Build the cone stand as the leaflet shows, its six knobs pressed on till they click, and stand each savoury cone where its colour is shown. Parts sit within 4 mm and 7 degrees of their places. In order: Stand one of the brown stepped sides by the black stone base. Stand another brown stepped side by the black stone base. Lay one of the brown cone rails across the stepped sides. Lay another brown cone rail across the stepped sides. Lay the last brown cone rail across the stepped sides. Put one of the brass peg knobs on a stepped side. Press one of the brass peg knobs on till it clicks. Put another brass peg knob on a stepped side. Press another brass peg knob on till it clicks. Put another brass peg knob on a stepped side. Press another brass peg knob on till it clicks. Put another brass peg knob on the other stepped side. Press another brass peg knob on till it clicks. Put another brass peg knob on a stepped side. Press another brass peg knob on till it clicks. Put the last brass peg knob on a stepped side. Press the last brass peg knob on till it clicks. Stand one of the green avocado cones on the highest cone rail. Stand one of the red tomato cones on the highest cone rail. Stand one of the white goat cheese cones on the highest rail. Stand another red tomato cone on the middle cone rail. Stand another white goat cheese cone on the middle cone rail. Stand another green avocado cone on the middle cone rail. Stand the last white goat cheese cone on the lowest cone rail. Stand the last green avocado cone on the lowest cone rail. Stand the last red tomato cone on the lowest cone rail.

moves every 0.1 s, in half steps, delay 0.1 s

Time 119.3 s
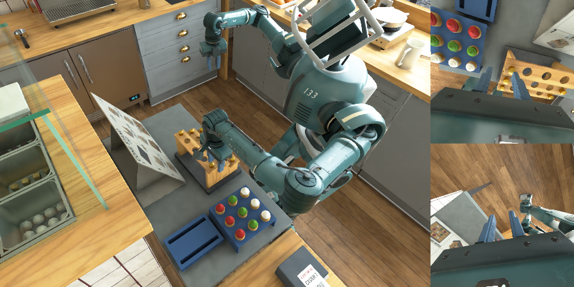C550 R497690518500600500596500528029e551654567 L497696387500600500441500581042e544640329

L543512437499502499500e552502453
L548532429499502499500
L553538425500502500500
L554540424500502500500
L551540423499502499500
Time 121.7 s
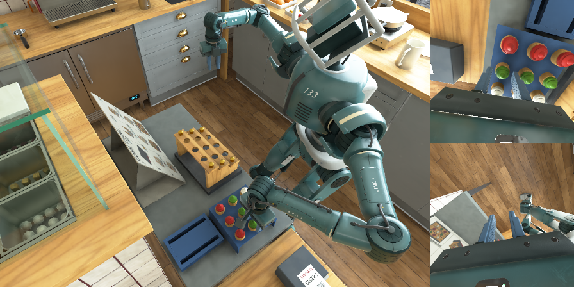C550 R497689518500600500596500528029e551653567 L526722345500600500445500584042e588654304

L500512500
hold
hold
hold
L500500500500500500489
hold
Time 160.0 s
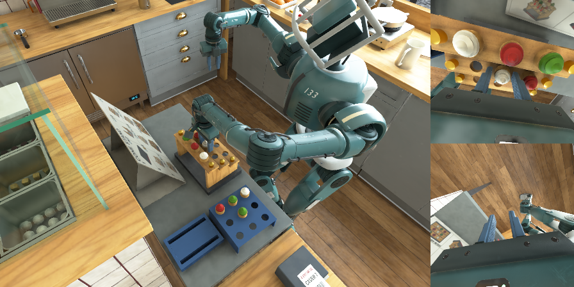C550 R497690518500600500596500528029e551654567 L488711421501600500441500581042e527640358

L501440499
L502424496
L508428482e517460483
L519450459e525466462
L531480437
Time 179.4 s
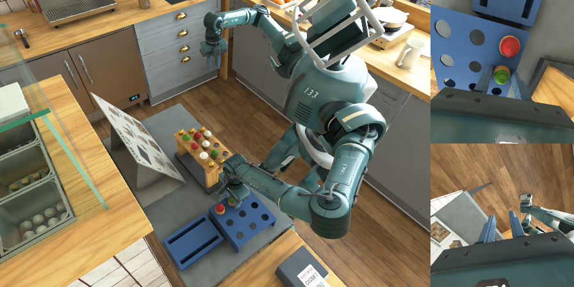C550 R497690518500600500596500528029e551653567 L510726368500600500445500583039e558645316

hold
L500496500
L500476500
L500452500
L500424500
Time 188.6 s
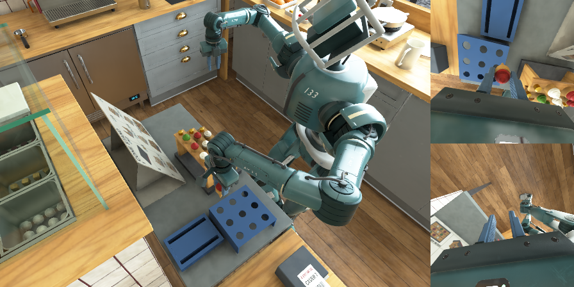C550 R497690518500600500596500528029e551653567 L500695367500600500445500583032e559634319

L512482605500496500500
L511490611
L513492612e450474561
L514492611501498499500
L514492608
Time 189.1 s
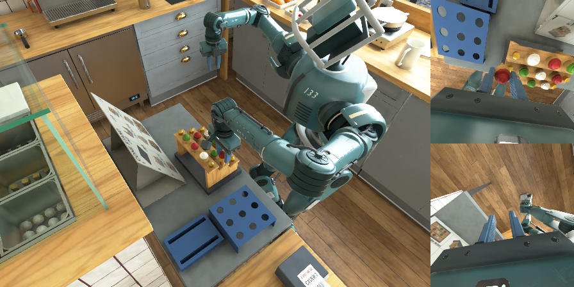C550 R497690518500600500596500528029e551654567 L503691395500600499443501582032e547627332

L512506596501498501500
L509530582501498501500
L507546557
L504550527e481514524
L501538507
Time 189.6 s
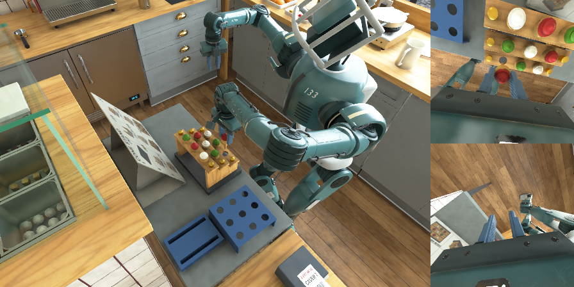C550 R497690518500600500596500528029e551654567 L506697417500600499441501581032e535626348

L501518501
hold
hold
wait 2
L500526500501498499500
L500554500503498497500
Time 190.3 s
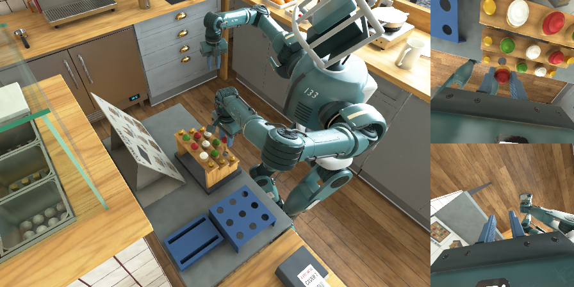C550 R497690518500600500596500528029e551654567 L506701417500600500441500581032e534628350

L500564500
L500556500
L500544500
L500530500
L500514500
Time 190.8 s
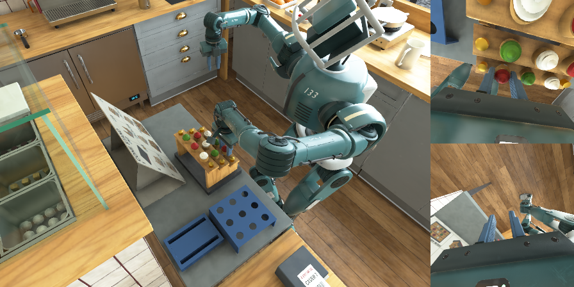C550 R497690518500600500596500528029e551654567 L507715417501600501441500581032e531635350

L500504500
hold
L500500500
L500500500500500500510
hold
hold
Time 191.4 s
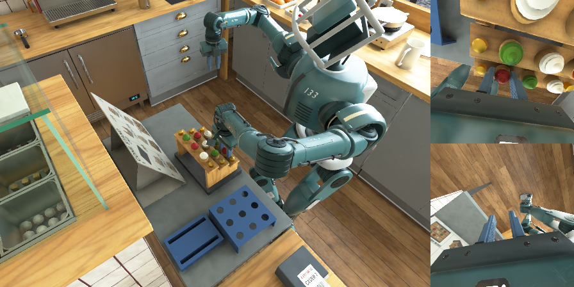C550 R497690518500600500596500528029e551654567 L506717417501600501441500581037e531637350

hold
L500496500
L500476500e504482502
L500452497e511468497
L506438486
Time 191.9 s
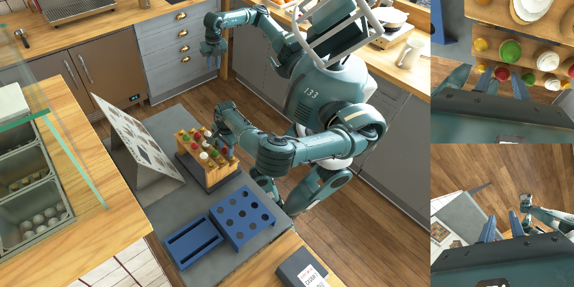C550 R497689518500600500596500528029e551653567 L506714417501600501441500581042e531635350

L512434472
L521434450
L530436433
L534436423
L533434422
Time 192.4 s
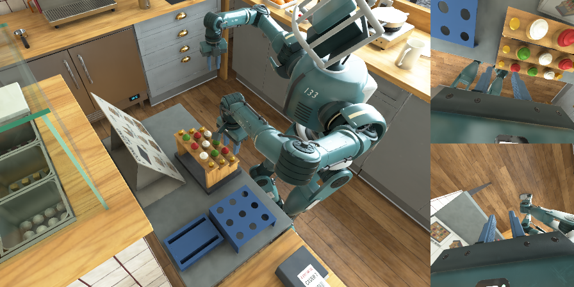C550 R497690518500600500596500528029e551654567 L512696405501600501441499581042e541627339

L532438426e569480442
L529446434
L521468452
L513488471
L506498486
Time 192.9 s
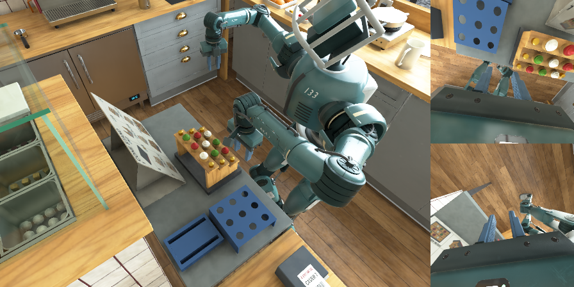C550 R497690518500600500596500528029e551654567 L519683388501600502441499581042e558623324

hold
hold
hold
hold
hold
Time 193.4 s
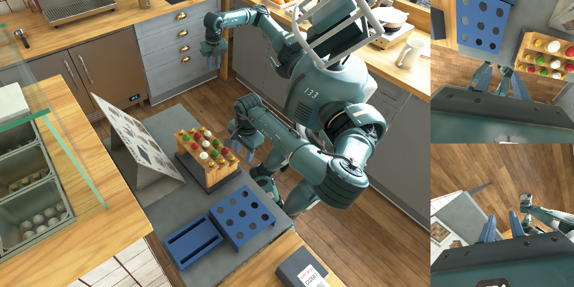C550 R497690518500600500596500528029e551654567 L519683387501600501441500581042e559624323

hold
hold
hold
hold
hold
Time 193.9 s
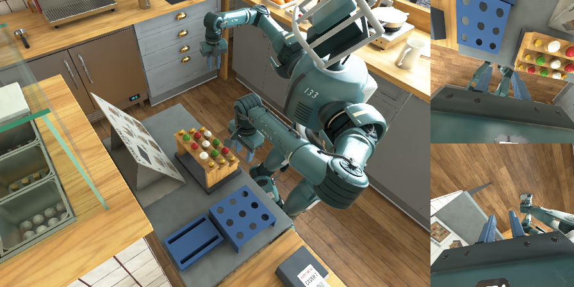C550 R497690518500600500596500528029e551654567 L519683387501600501441500581042e559624323

done
